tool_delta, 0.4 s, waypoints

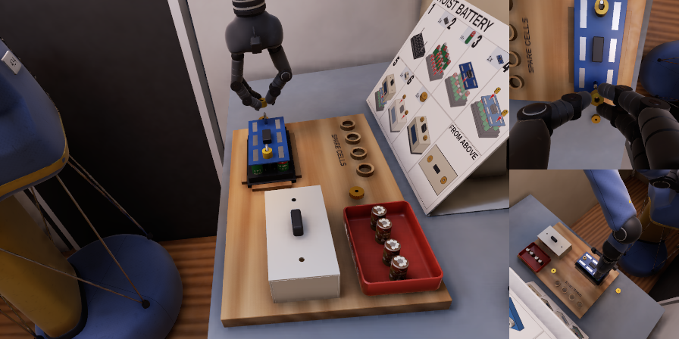R -35 369 683, 0 100 0, -100 0 -1, 7, tips 0 -15 176, 15 14 178, -15 14 178. Base. Camera 515, -9 64 76, 99 15 0

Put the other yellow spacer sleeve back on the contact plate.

R507499530500501500493t500505498i500495498m500495498 B500500500
